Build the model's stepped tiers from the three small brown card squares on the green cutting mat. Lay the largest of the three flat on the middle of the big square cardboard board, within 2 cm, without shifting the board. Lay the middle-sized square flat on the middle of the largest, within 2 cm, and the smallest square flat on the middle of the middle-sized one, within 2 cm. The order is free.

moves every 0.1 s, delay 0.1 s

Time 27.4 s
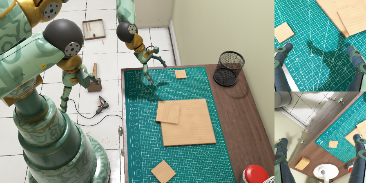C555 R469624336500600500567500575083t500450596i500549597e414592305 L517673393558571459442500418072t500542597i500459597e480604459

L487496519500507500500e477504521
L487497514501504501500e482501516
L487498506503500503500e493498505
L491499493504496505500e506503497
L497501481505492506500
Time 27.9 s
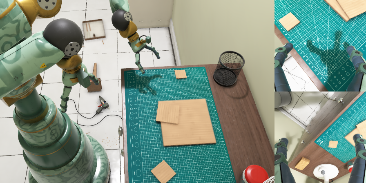C555 R469624336500600500567500575083t500450596i500549597e414592306 L511672401553572455435500424072t500542597i500459597e470604468

L502502473505488507500
L505503470505487508500
L507503468504486508500
L508503467504486508500
L509502467504486508500
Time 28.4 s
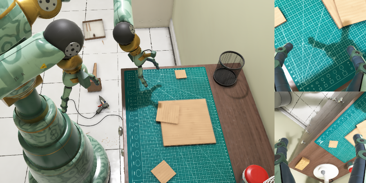C555 R469624336500600500567500575083t500450596i500549597e414592306 L513674388550582472452499412072t500542597i500459597e481624460

L509503466504486508500
L510503465503486508500
L510503465503486508500
L509503469502487507500
L506502476501490505500
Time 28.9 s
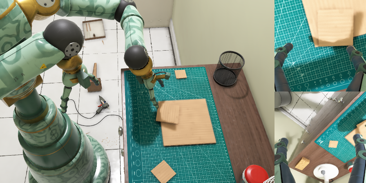C555 R469624336500600500567500575083t500450596i500549597e414592306 L519676370541590490476500403072t500542597i500459597e489646436

L503501485501494503500
L501499494
hold
hold
hold
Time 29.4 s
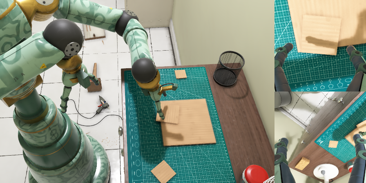C555 R469624336500600500567500575083t500451596i500549597e414592306 L521676363537593495486500401072t500542597i500459597e491648425

L503509499
L506517499500502500500
L506518499
L505514500500502500500
L504509500
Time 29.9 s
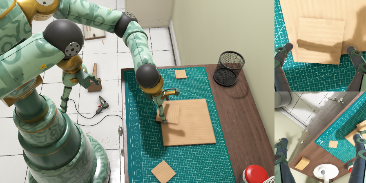C555 R469624336500600500567500575083t500450596i500549597e414592306 L524683362537593494484500401072t500542597i500459597e490650425

L502506500
hold
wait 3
Lt500495499i500506500
hold
Lt500496500i500506500
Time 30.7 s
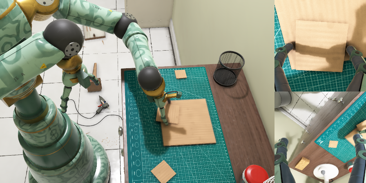C555 R469624336500600500567500575083t500450596i500549597e414592306 L525685362537593494483500401070t500540597i500460597e490651425

Lt500497500i500502500
Lt500499501i500506501
Lt500494501i500513501
Lt500493501i500514500
L498497500t500493500i500512499
L499494500i500510499
